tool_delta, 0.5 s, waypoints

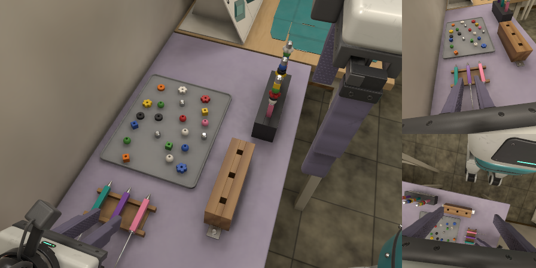R 142 292 255, 0 100 0, -27 0 -96, 128. L -145 549 238, 23 71 67, 95 0 -33, 28. Base. Camera 605, 2 79 61, 100 -3 0

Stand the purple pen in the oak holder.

R500500500 L500500535500500500500 B499500500
